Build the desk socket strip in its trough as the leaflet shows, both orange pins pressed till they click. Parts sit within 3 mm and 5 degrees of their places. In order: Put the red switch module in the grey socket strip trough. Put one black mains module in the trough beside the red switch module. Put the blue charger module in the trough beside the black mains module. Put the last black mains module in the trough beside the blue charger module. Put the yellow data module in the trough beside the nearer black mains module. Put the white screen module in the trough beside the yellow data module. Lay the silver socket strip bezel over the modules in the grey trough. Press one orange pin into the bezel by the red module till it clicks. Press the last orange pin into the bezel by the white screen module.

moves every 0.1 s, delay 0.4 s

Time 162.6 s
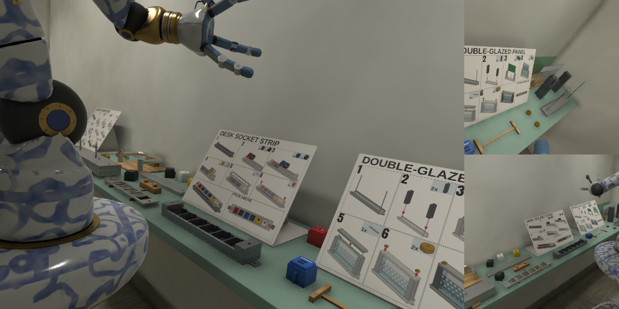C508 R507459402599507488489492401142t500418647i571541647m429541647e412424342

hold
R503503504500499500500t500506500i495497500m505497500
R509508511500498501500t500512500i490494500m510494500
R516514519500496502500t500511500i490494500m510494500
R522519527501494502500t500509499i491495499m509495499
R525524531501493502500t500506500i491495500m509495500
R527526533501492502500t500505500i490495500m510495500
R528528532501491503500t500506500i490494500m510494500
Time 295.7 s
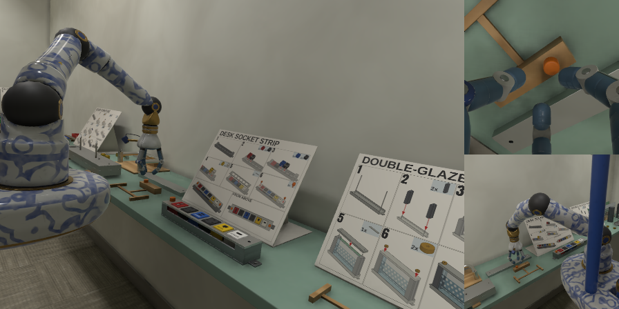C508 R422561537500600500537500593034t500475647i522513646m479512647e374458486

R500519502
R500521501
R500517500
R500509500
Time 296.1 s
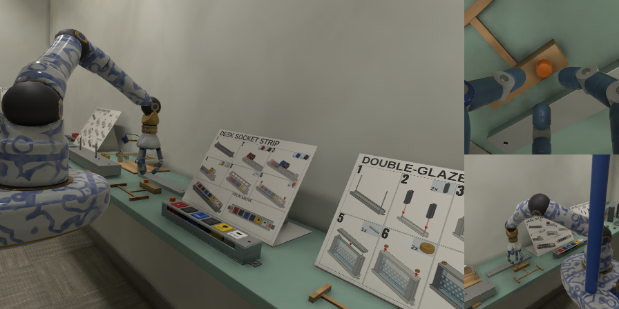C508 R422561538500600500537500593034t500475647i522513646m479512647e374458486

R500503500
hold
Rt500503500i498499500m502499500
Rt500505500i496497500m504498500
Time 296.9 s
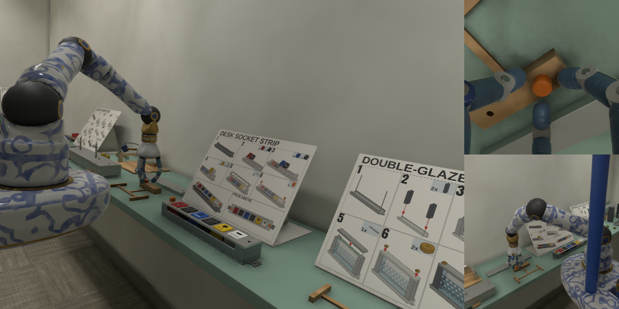C508 R422570539500600500537500593032t500477647i521512646m479512647e375463489

Rt500505500i496498500m504498500
Rt500505500i496498500m505498500
Rt500500499i500500499m505498500
Rt500499499i500500499m505497499
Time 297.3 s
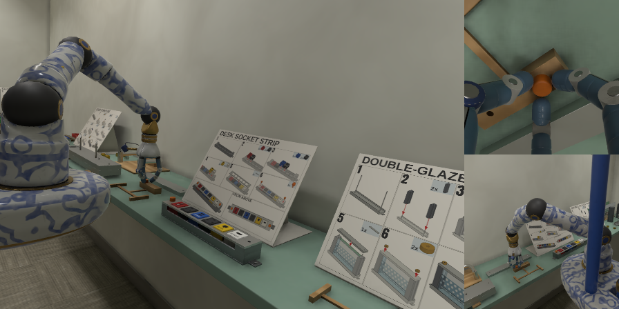C508 R422570539500600500537500593019t500484647i516509647m484509647e375463489

Rt500510496i489493495m509495495
Rt500517492i481489489m515491489
R500499500t500518492i479488488m517490488
R500494500t500516492e502495498
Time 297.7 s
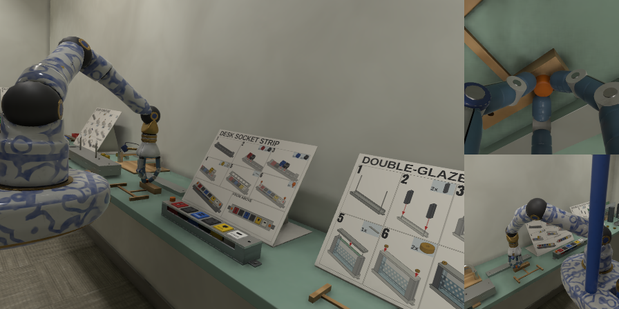C508 R422570538500600500537500593015t500485647i515509647m488507647e375463489

R500487500e502491496
R500483500t500517491i479487487m518489488
R500482500t500516492i480488488m517490489
R500484500
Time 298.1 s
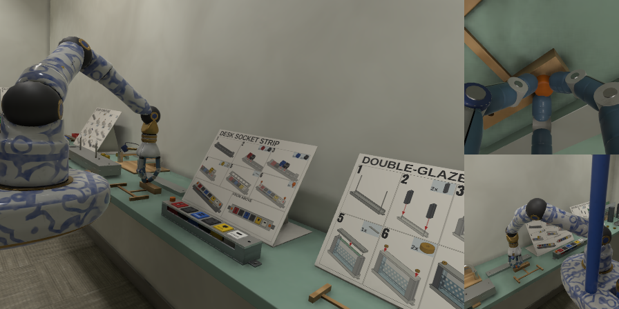C508 R422570538500600500537500593011t500488647i514508646m490506646e375463489

R500486500t500515492
R500492500
hold
hold
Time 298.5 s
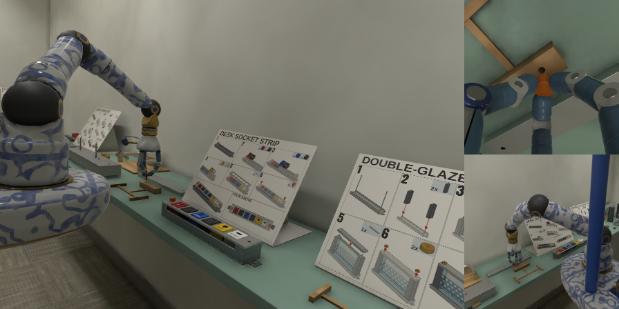C508 R422563539500600501537499593011t500488647i514508646m490506646e375459487

hold
R507498491
R514496481i481487488
R522494469
R527493462
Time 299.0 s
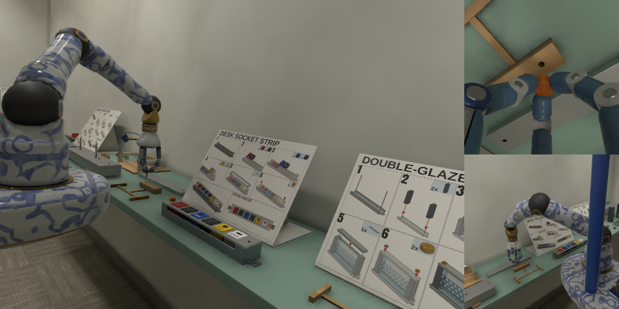C508 R422560539500600500537500593011t500488647i514509646m490506646e374457486

R530492458t500516491i479486487m518489488
R531491456t500518490i477485485m520488486
R531491456t500516491i479486487m518489488
R532492456t501518490i477485485m520488486e522485487
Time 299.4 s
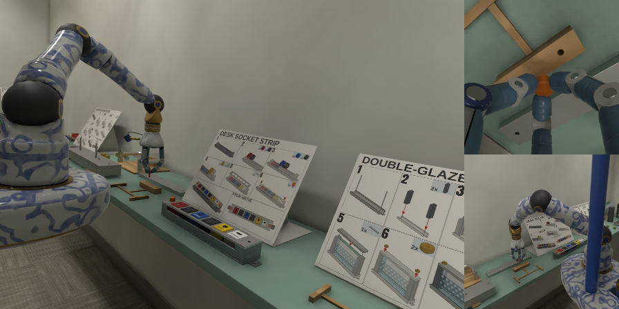C508 R427559531500600501537499593011t500488647i514508646m490506646e377454484

R532492456499500500500t501520488i475483482m522487484
R532492455t501521487i474483480m523486482
R531491456
R532491456t501521488i474483481
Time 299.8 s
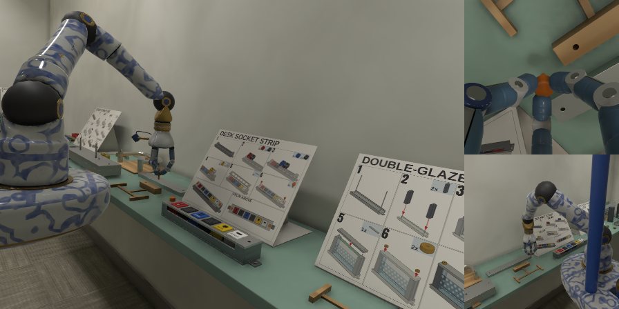C508 R441555514500600501537499593011t500488647i514508647m490506646e384446478

R532492456
R532492456t501518490i477484484m520488486
R532492456t501515492i481487488m516490490
R531492457t501515492e526496487
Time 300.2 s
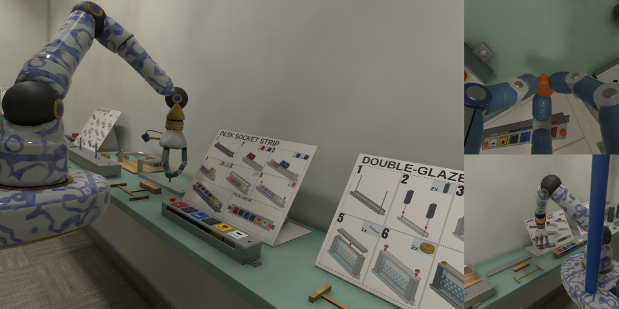C508 R455552495500600501537499593010t500488646i514508646m490506646e394441473

R531492457t501515492
R532492456t501515492i481486487
R532494456t501515492
R532497456t501516491i480486486m518489488
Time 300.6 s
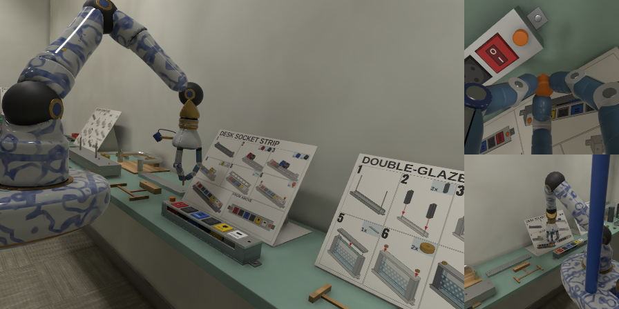C508 R470548477500600501536499593011t500488646i514508646m490506646e404438469

R533499455t501515492i481487487m516490489
R533501456t501515492
R532505456t501517490i478485485m519489487
R531508456t501519489i476484483m521488485
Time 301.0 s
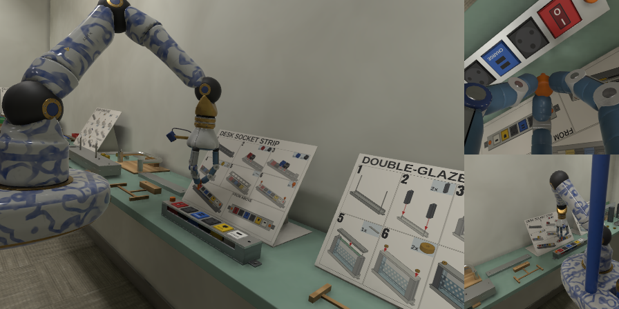C508 R484545459499600501536500593011t500488647i514508647m490506646e416438464

R531512457t501521488i474483481m523486483e536516482
R530515459t501521488e536518480
R529516460t501521488
R527516463t501521488
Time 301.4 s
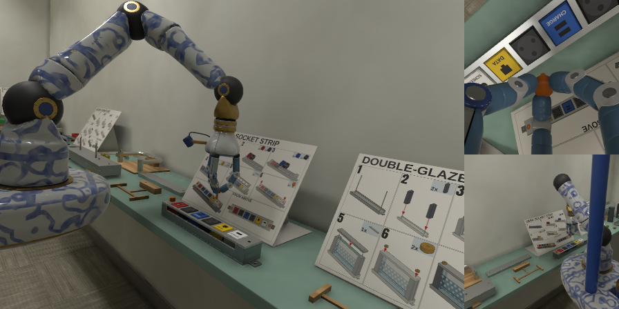C508 R498546440499600500536500593011t500488646i514508646m490506646e431443460

R521512471
R515509481
R507504491
R502501497t501516492i480486487m517490489
